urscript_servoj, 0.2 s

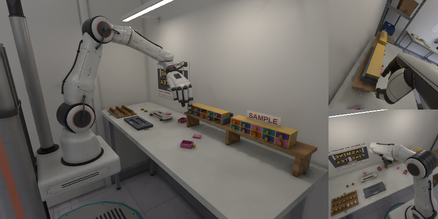R joints -11 17 95 -66 96 99, 611 -35 137, 14 -3 -99, -23 -97 0, 27, tips 22 33 176, 21 102 178, 8 62 105, -14 57 94, -31 56 84. Torso joints 339. Base. Camera -42 -792 405, 53 80 -28, 82 -57 -4
servoj([-0.2005, 0.3007, 1.6664, -1.1546, 1.6801, 1.7290])
rq_move(204)
set_thumb([0.022, 0.033, 0.176])
set_index([0.021, 0.102, 0.178])
set_middle([0.008, 0.062, 0.105])
set_ring([-0.014, 0.057, 0.094])
set_little([-0.031, 0.056, 0.084])
set_torso([0.339])
set_base([0.000, 0.000, 0.0000])

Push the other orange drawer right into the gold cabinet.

servoj([-0.2030, 0.2916, 1.6783, -1.1541, 1.6737, 1.7283])
rq_move(205)
set_index([0.021, 0.100, 0.178])
set_little([-0.030, 0.056, 0.085])
set_base([0.000, 0.000, -0.0001])
